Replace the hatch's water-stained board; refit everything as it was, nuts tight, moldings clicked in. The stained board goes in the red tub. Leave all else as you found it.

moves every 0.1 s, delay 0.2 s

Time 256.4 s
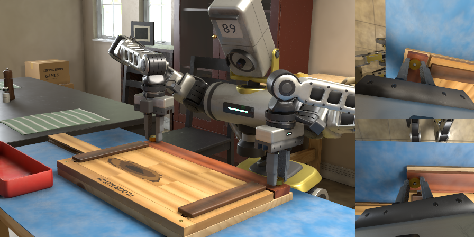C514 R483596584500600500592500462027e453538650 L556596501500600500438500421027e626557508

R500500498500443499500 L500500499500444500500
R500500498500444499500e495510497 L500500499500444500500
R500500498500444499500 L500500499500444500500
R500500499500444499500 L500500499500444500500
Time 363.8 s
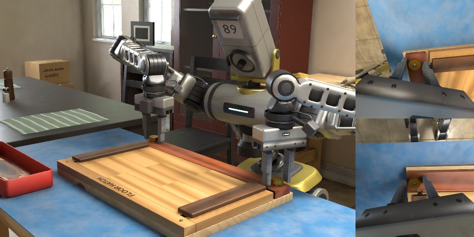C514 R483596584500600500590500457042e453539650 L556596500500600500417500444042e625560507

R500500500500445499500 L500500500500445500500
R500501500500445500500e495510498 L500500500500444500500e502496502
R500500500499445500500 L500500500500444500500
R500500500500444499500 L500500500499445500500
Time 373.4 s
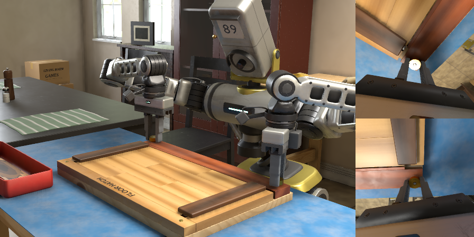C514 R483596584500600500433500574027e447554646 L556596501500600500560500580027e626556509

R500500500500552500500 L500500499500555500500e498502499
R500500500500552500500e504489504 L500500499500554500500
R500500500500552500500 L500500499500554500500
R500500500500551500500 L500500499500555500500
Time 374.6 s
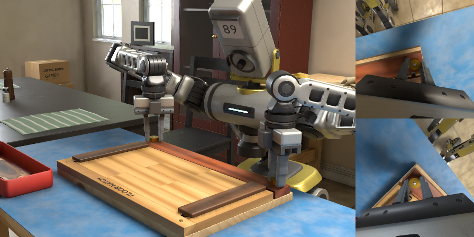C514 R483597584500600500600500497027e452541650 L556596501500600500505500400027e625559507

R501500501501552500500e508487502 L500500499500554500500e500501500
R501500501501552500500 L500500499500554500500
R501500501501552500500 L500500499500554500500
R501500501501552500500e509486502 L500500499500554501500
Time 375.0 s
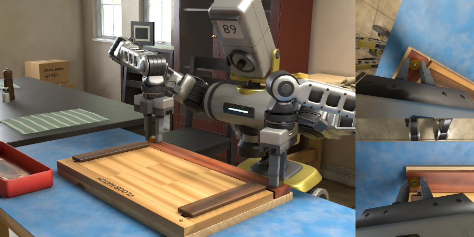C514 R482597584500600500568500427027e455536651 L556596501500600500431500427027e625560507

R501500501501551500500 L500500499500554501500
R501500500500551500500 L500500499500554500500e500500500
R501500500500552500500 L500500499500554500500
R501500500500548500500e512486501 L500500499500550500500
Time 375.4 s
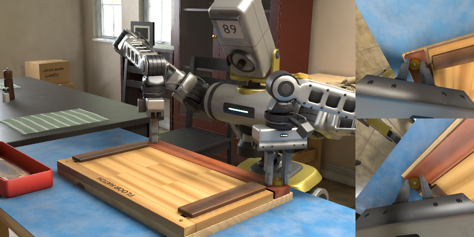C514 R482597584500600500498500400027e459530652 L556596501500600500400500500027e625561507

R501500500500529500500 L500500499500531501500
hold
hold
R500500501501503499523 L500500500499502500523
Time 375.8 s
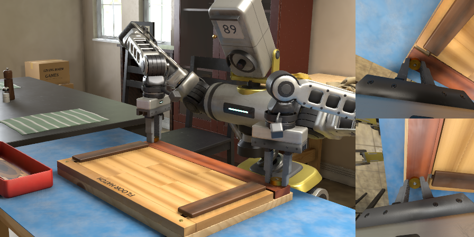C514 R483597584500600500448500415028e463527652 L556596500500600500415499552027e625562507

hold
R500500500500502500500
hold
hold
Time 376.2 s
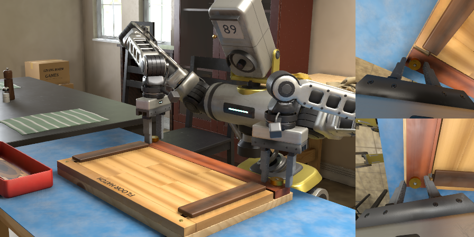C514 R483597584500600501446501416050e463527652 L556596500500600500416500554050e625562507

R500492500 L500492500
R500480500500500500530 L500481500500500500530
R501471501 L502471501
R502466503 L504465502
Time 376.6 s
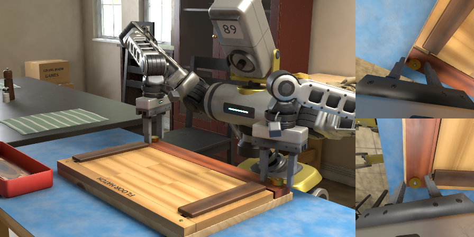C514 R483594584500600500446500416050e463526653 L556594500499600500416500554056e624561507

R506464508 L509464504e499485504
R510464515 L516465507e507483508
R511470517 L518471509e512480512
R509478513 L515479507e512481513
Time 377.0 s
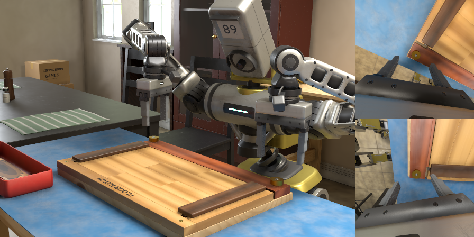C514 R484579587500600500446500416080e467523658 L558579502500600500416500554080e624554508

R505488508 L509488504e507488509
hold
L500499500
hold
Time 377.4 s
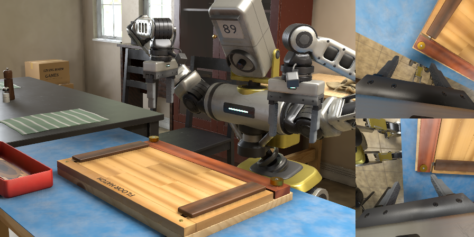C514 R488571592500600500446500416080e469522661 L564571504499600500416500554080e628549512

L500500500
hold
hold
hold
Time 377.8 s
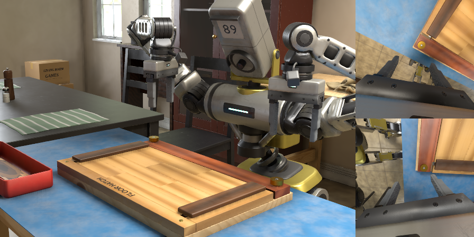C514 R488571592500600500446500416080e469522661 L564571504500600500416500554080e628549512

hold
hold
hold
hold
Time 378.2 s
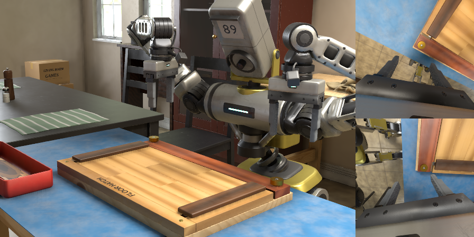C514 R488571592500600500446500416080e469522661 L564571504500600500416500554080e628549512

hold
hold
hold
hold
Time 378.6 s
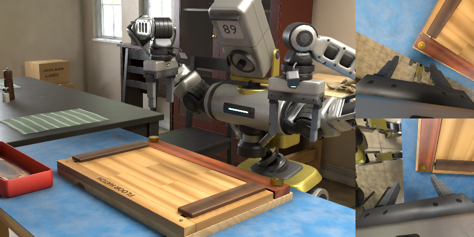C514 R488571592500600500446500416080e469522661 L564571504500600500416500554080e628549512

done
